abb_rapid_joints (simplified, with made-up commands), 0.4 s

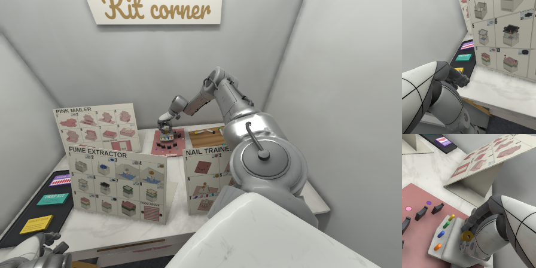R joints 77 66 -129 62 13 31 83, 712 -478 64, 0 0 -100, 78 62 0, 18, tips 16 35 134, 26 66 135, 7 71 134, -11 44 68. L joints 14 9 -33 139 -9 -115 34, 468 135 131, 0 0 -100, -100 0 0, 104, tips 9 10 133, 25 -112 135, 6 -113 135, -11 -113 131. Torso joints 787. Base. Head -53 41. Camera 107 -68 653, 45 -60 -66, -80 -61 0
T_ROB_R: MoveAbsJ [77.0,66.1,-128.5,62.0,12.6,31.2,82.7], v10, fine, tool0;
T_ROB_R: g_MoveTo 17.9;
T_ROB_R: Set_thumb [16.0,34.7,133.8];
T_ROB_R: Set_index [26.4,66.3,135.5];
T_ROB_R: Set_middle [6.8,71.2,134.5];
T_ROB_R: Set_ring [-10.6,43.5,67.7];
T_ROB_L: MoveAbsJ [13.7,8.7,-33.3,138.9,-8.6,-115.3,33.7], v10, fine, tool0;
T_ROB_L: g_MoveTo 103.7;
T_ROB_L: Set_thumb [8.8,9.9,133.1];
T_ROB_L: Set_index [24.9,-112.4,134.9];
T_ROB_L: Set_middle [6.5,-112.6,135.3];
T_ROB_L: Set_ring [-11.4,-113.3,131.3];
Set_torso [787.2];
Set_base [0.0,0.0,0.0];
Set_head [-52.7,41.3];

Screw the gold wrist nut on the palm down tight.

T_ROB_R: MoveAbsJ [83.2,68.2,-131.2,85.6,25.6,-17.3,110.1], v300, fine, tool0;
T_ROB_R: g_MoveTo 2.9;
T_ROB_R: Set_thumb [17.0,47.7,130.1];
T_ROB_R: Set_index [24.5,59.1,132.8];
T_ROB_R: Set_middle [6.8,68.1,133.6];
T_ROB_R: Set_ring [-10.6,44.5,62.7];
T_ROB_L: MoveAbsJ [13.0,9.0,-33.5,138.3,-8.8,-113.9,33.9], v10, fine, tool0;
Set_torso [793.9];
Set_base [0.1,-0.1,0.0];
Set_head [-52.5,41.3];
